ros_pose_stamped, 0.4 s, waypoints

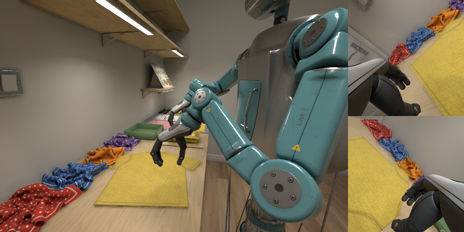R 363 -256 971, -7 0 -100, 100 5 -7, 44, tips 15 18 124, 21 76 125, 4 76 125. L 380 111 956, 0 0 -100, -100 -3 0, 44, tips 15 -17 124, 21 -76 125, 4 -76 125. Base. Camera 336 620 1220, 6 -97 -22, -100 -7 1
right_pose: {position: {x: 0.3630, y: -0.2560, z: 0.9705}, orientation: {x: -0.690, y: -0.723, z: 0.026, w: 0.026}}
right_gripper: {position: 0.0436}
right_thumb: {thumb_x: 0.0152, thumb_y: 0.0177, thumb_z: 0.1242}
right_index: {index_x: 0.0210, index_y: 0.0761, index_z: 0.1253}
right_middle: {middle_x: 0.0042, middle_y: 0.0765, middle_z: 0.1251}
left_pose: {position: {x: 0.3804, y: 0.1113, z: 0.9558}, orientation: {x: -0.718, y: 0.696, z: 0.000, w: 0.003}}
left_gripper: {position: 0.0438}
left_thumb: {thumb_x: 0.0154, thumb_y: -0.0174, thumb_z: 0.1240}
left_index: {index_x: 0.0210, index_y: -0.0761, index_z: 0.1253}
left_middle: {middle_x: 0.0043, middle_y: -0.0764, middle_z: 0.1251}
base: {forward: 0.0000, left: 0.0000, turn_left: 0.000}

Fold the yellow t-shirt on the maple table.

right_pose: {position: {x: 0.2866, y: -0.2175, z: 0.8304}, orientation: {x: -0.690, y: -0.723, z: -0.001, w: 0.001}}
right_gripper: {position: 0.0440}
right_thumb: {thumb_x: 0.0153, thumb_y: 0.0173, thumb_z: 0.1240}
right_index: {index_x: 0.0210, index_y: 0.0764, index_z: 0.1251}
right_middle: {middle_x: 0.0042, middle_y: 0.0766, middle_z: 0.1249}
left_pose: {position: {x: 0.3492, y: 0.0890, z: 0.8306}, orientation: {x: -0.724, y: 0.690, z: -0.003, w: 0.001}}
left_gripper: {position: 0.0440}
left_thumb: {thumb_x: 0.0155, thumb_y: -0.0173, thumb_z: 0.1240}
left_index: {index_x: 0.0210, index_y: -0.0764, index_z: 0.1251}
left_middle: {middle_x: 0.0043, middle_y: -0.0765, middle_z: 0.1248}
base: {forward: -0.0001, left: 0.0002, turn_left: 0.000}
